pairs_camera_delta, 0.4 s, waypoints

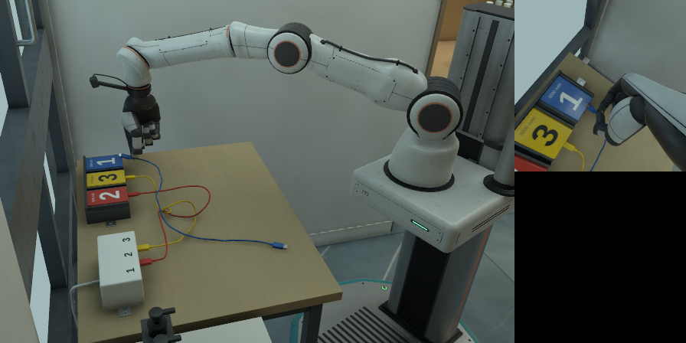R -343 -34 1433, 10 99 1, -27 2 96, 0, tips 24 58 155, 26 74 158, 10 63 90, -15 60 80, -31 59 73. Base. Camera 773, 4 -85 -52

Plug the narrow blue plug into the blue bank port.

position x=-3 y=-3 z=+5 rotation rx=-2.0 ry=+0.3 rz=-0.6 thumb thumb_x=+2 thumb_y=+11 thumb_z=-6 index index_x=+3 index_y=-10 index_z=-6 middle middle_x=+0 middle_y=+1 middle_z=-1 ring ring_x=+0 ring_y=+0 ring_z=+0 little little_x=+1 little_y=+0 little_z=+0 | base forward=+0 left=+0 turn_left=+0.0
